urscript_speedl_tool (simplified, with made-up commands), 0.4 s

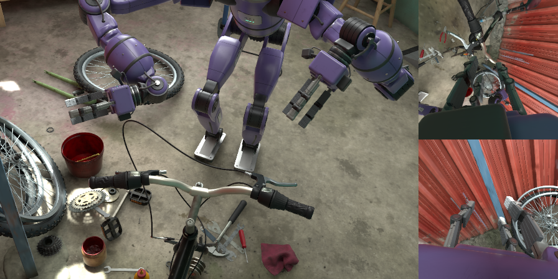R -297 921 992, -91 10 -40, -26 60 76, 64. L 305 774 891, -51 75 -42, -43 -65 -62, 38. Camera 1664, 7 71 70, 100 -10 0

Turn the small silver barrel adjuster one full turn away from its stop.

right: speedl(in_tool([-0.086, -0.096, -0.048, -0.83, -0.65, 0.34]), a=5)
right: rq_move(127)
left: speedl(in_tool([-0.075, -0.006, 0.038, 0.27, 0.02, -0.20]), a=5)
left: rq_move(179)
